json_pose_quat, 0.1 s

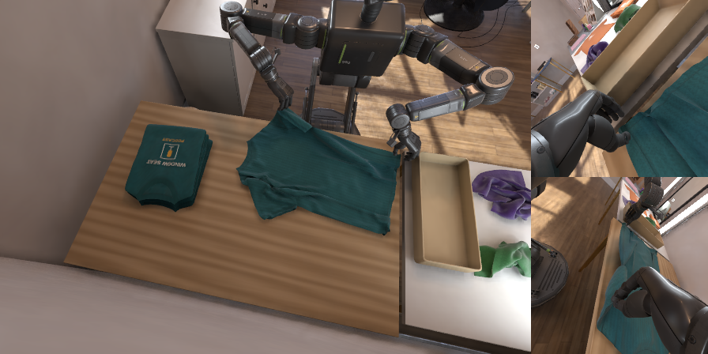R 286 -289 118, 8 -3 -100, 39 92 0, 0, tips 14 44 124, 22 49 125, 8 53 128, -13 47 122, -28 49 109. L 435 234 41, 0 1 -100, -34 -94 -1, 30, tips 15 -24 125, 21 -69 126, 4 -69 125, -12 -70 122, -27 -71 110. Base. Camera 1051 -258 1070, -40 -6 -92, -13 99 -1
{"right": {"position": [0.286, -0.289, 0.118], "rotation": [0.042, 0.196, 0.980, -0.006], "gripper": 0.000, "thumb": [0.014, 0.044, 0.124], "index": [0.022, 0.049, 0.125], "middle": [0.008, 0.053, 0.128], "ring": [-0.013, 0.047, 0.122], "little": [-0.028, 0.049, 0.109]}, "left": {"position": [0.435, 0.234, 0.041], "rotation": [0.004, -0.985, 0.174, 0.000], "gripper": 0.030, "thumb": [0.015, -0.024, 0.125], "index": [0.021, -0.069, 0.126], "middle": [0.004, -0.069, 0.125], "ring": [-0.012, -0.070, 0.122], "little": [-0.027, -0.071, 0.110]}, "base": [0.000, 0.000, 0.000]}

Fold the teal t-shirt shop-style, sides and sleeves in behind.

{"right": {"rotation": [0.042, 0.197, 0.980, -0.007], "thumb": [0.019, 0.079, 0.104], "index": [0.019, 0.029, 0.115], "middle": [0.005, 0.039, 0.120], "little": [-0.028, 0.050, 0.109]}, "left": {"position": [0.435, 0.235, 0.029], "thumb": [0.015, -0.025, 0.125], "little": [-0.027, -0.072, 0.110]}}
